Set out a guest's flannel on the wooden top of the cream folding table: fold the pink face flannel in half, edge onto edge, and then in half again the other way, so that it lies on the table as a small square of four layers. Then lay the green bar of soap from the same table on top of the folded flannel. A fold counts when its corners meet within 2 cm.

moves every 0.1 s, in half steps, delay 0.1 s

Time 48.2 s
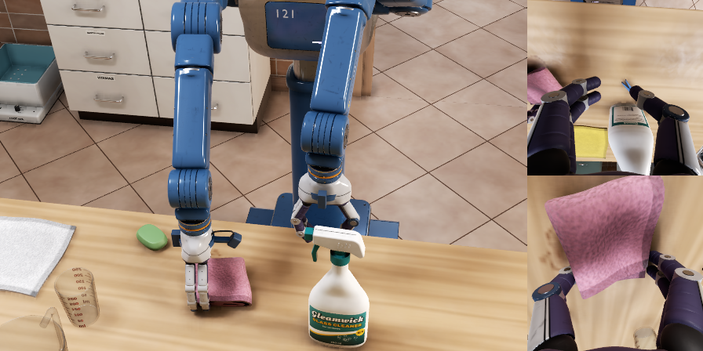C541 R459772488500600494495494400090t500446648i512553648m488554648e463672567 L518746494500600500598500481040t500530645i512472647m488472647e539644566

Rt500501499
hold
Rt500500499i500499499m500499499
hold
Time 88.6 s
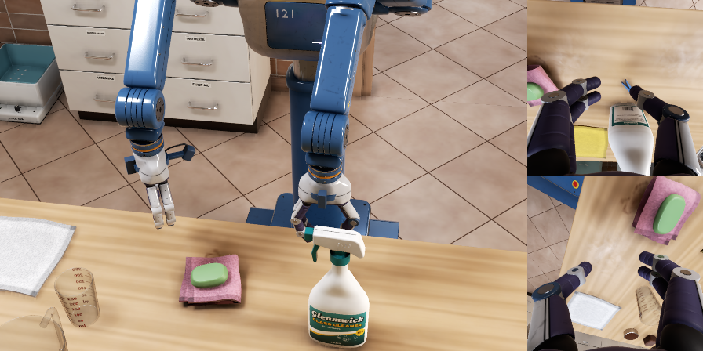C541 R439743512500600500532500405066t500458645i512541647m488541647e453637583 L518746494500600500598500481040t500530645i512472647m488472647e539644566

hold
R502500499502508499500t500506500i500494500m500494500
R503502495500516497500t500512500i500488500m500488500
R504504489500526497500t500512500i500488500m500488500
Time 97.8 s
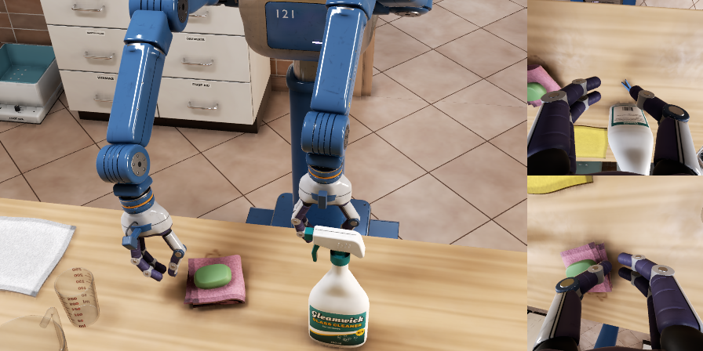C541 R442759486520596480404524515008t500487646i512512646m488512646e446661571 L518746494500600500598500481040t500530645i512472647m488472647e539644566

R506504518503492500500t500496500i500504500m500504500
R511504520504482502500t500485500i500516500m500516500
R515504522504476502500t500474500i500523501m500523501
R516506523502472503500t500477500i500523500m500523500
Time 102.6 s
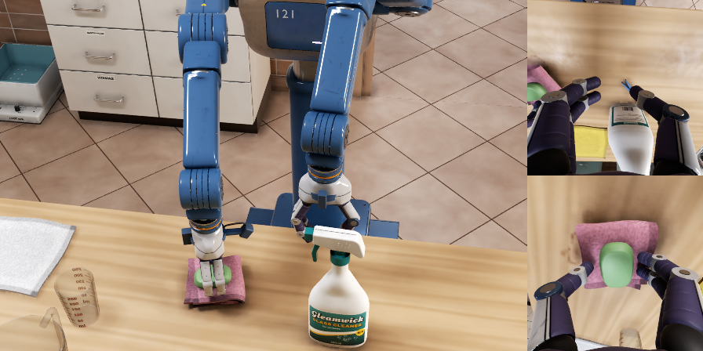C541 R464767490499600506514507401062t500460646i512539646m488539647e465677566 L518746494500600500598500481040t500530645i512472647m488472647e539644566

hold
hold
R500518546
Rt500506500i500494500m500494500
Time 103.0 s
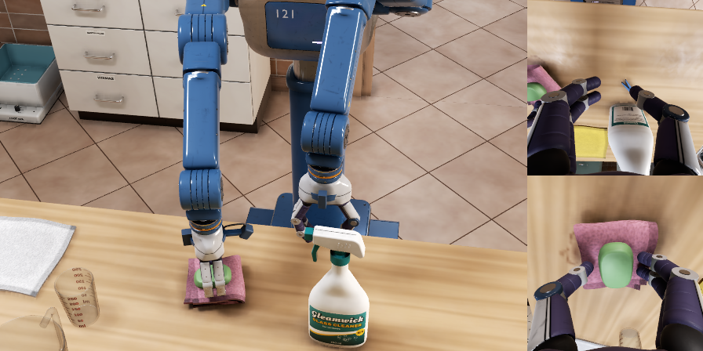C541 R464768489499600506514506401062t500460646i512539646m488539647e465677566 L518746494500600500598500481040t500530645i512472647m488472647e539644566

Rt500512500i500488500m500488500
Rt500512500i500488500m500488500
Rt500511500i500488500m500488500
Rt500505499i500497500m500497500
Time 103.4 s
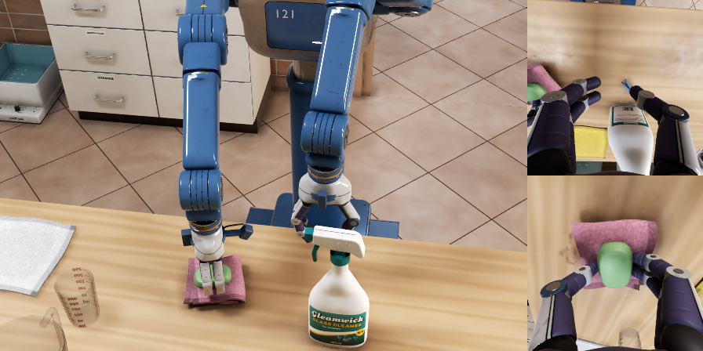C541 R464768489499600506514506401045t500469646i512530647m488530647e465678566 L518746494500600500598500481040t500530645i512472647m488472647e539644566

Rt500509498i500494499m500494499
Rt500514496i500490497m500490497
hold
Ri500490498
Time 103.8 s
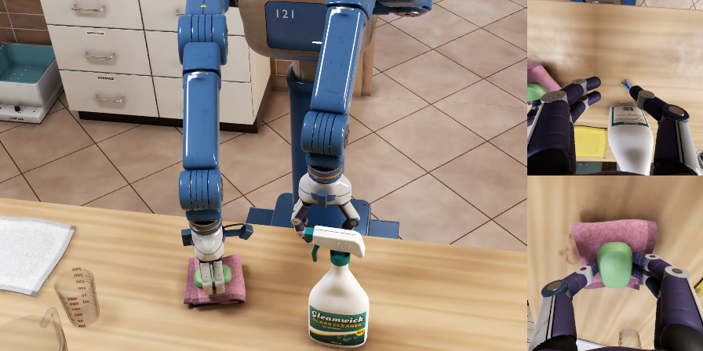C541 R464768489499600506514506401043t500470646i512530647m488530647e465678566 L518746494500600500598500481040t500530645i512472647m488472647e539644566

hold
hold
R500504546506506501500
R501490543503512500500
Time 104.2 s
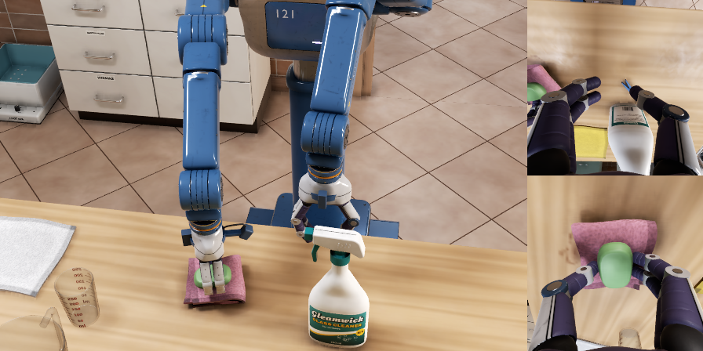C541 R464768489499600506513506401043t500470646i512530647m488530647e465678566 L518746494500600500598500481040t500530645i512472647m488472647e539644566

R502484542500516500500
R502492542502520499500
R500500538504520499500
R499504534506520501500
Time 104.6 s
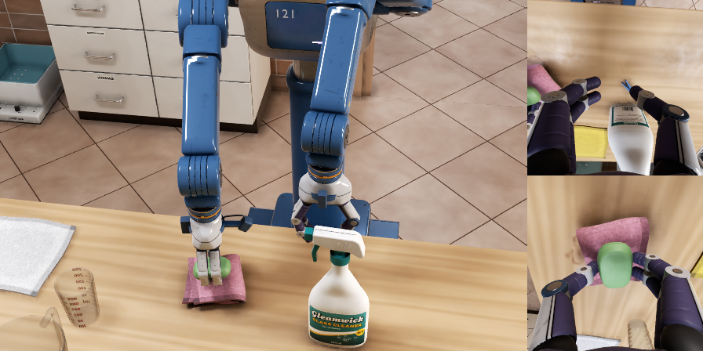C541 R464762490500600501501501400043t500470646i512530647m488530647e466669567 L518746494500600500598500481040t500530645i512472647m488472647e539644566

R498508532506520501500 L499498506
R498510532506522501500
R498508532506524501500
R498506532504526499500
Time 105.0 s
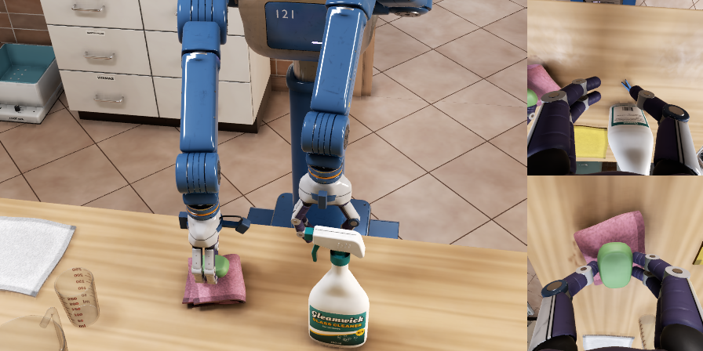C541 R464761490499600501486501401043t500470646i512530647m488530647e466667568 L518746494500600500598500481040t500530645i512472647m488472647e539644566

R499506531504530499500
R498508530506532501500
R498510530506532501500
R498510530506530501500
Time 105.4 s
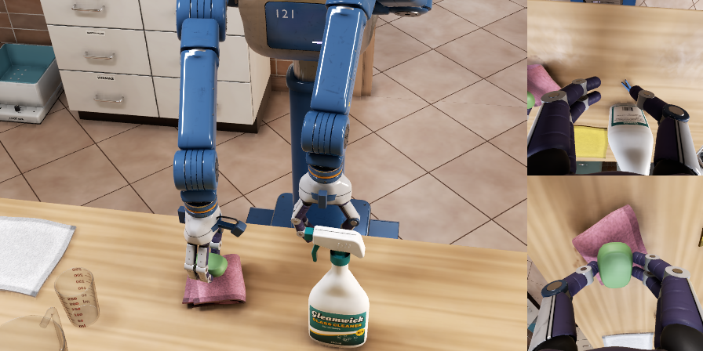C541 R463760490499600501465500406043t500470646i512530647m488530647e466666568 L518746494500600500598500481040t500530645i512472647m488472647e539644566

R498508530503530500500
R498508530503530500500
R498508530504532499500
R498508527506532501500
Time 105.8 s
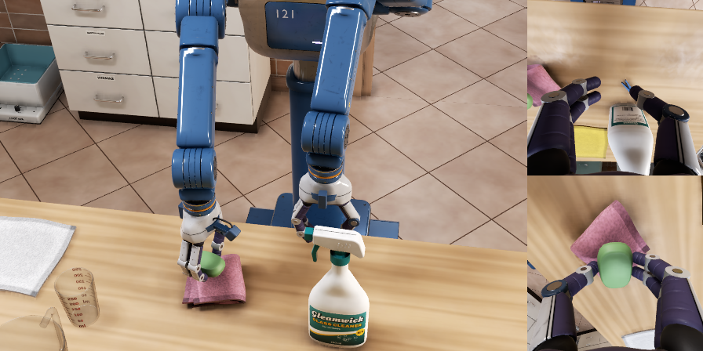C541 R462760490499600500446499416043t500470646i512530647m488530647e465665569 L519746494500600500598500481040t500530645i512472647m488472647e539644566

R497508525506532501500
R498510527504530502500
R498510527503530500500
R498508527504532499500
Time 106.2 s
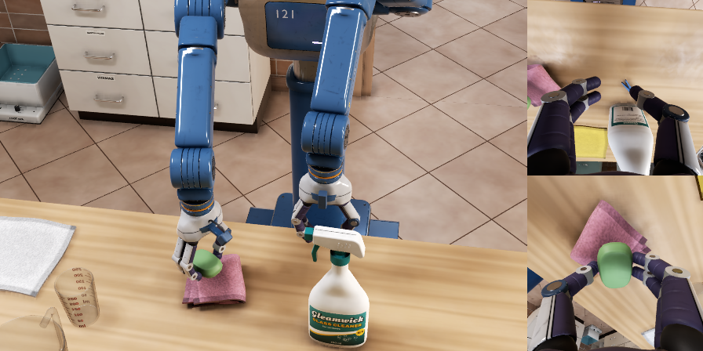C541 R461759490499600500428499430043t500470646i512530647m488530647e465665569 L518746494500600500598500481040t500530645i512472647m488472647e539644566

R498506527504532499500
R498508527506530501500
R498510527506530501500
R498510527506530501500
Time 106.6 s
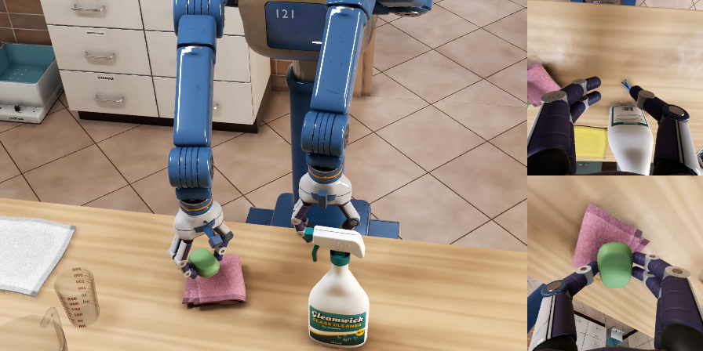C541 R461759490499600500415499448043t500470646i512530647m488530647e465664569 L518746494500600500598500481040t500530645i512472647m488472647e539644566

R497508528503532500500
R497508528503532500500
R498508527504530499500
R499510524506528501500
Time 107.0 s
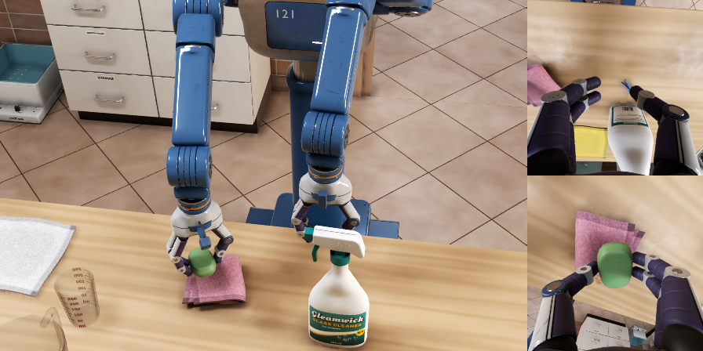C541 R460759490499600499405499469043t500470646i512530647m488530647e464663569 L519746494500600500598500481040t500530645i512472647m488472647e539644566

R499510524506524501500
R498510527506518501500
R501508527504510499500
R502510529
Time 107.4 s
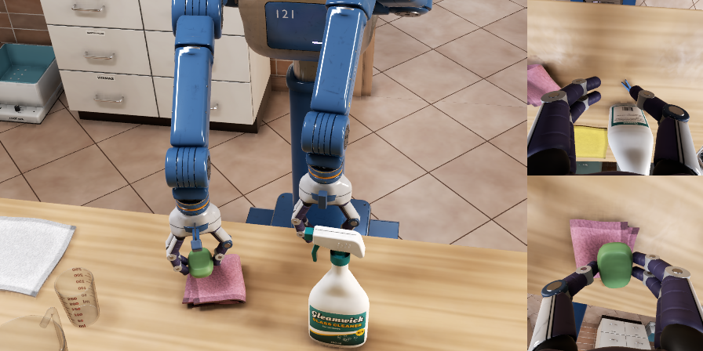C541 R459759490498600500401498484043t500470646i512530647m488530647e464664569 L518746494500600500598500481040t500530645i512472647m488472647e539644566

hold
hold
R509524521507500499500
R516536518508500501500
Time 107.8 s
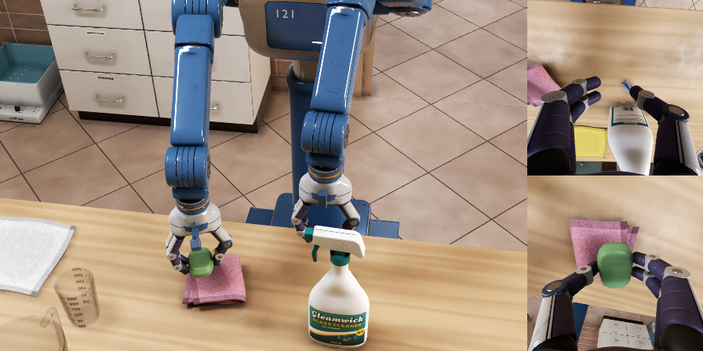C541 R459759490499600500401499485043t500470646i512530647m488530647e464664569 L519746494500600500598500481040t500530645i512472647m488472647e539644566

R518544519508500501500
R514542524
R508540529
R505536535
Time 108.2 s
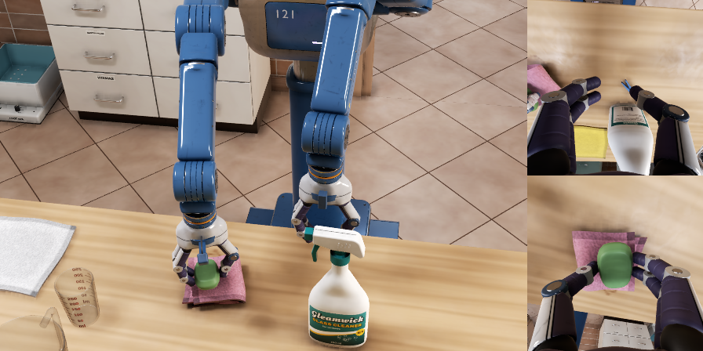C541 R462764486498600500401498485043t500470646i512530647m488530647e464673566 L519746494500600500598500481040t500530645i512472647m488472647e539644566

R502536542
R502536544
hold
R500522546
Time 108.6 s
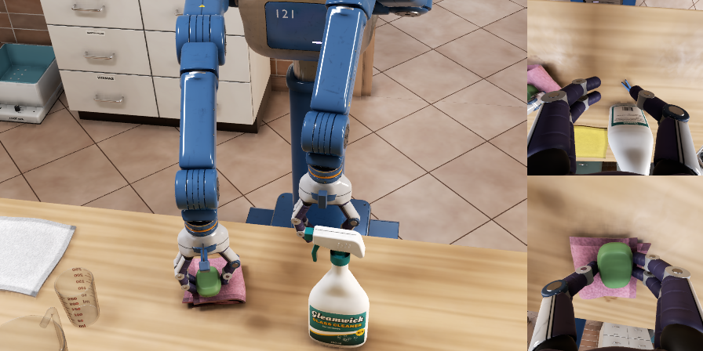C541 R462768485498600500401498485043t500470646i512530647m488530647e464678566 L518746494500600500598500481040t500530645i512472647m488472647e539644566

hold
hold
hold
R503520549510498500500
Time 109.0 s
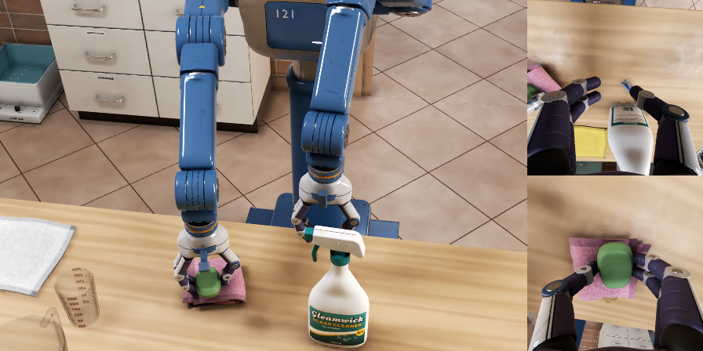C541 R462768485498600500401498485043t500470646i512530647m488530647e464678566 L518746494500600500598500481040t500530645i512472647m488472647e539644566

hold
R502524547
R500522548
R499524550
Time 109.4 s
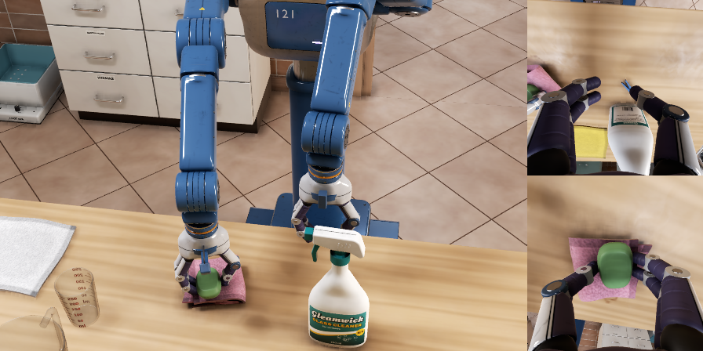C541 R462768485498600501401498484043t500470646i512530647m488530647e464679565 L519746494500600500598500481040t500530645i512472647m488472647e539644566

R499522550
R497522551
R496518549
R496518549
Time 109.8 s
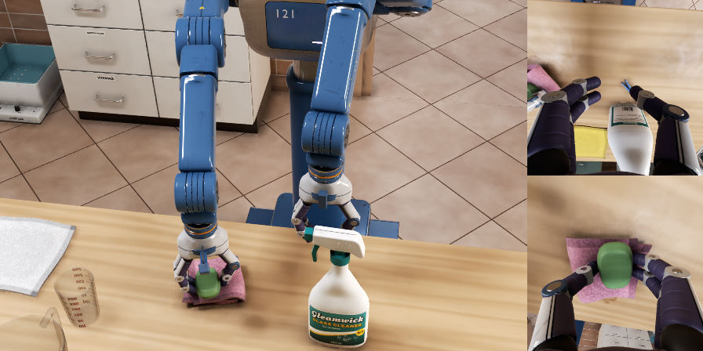C541 R462769486498600500401498484043t500470646i512530647m488530647e464679566 L519746494500600500598500481040t500530645i512472647m488472647e539644566

R496520549
R496520549
hold
hold
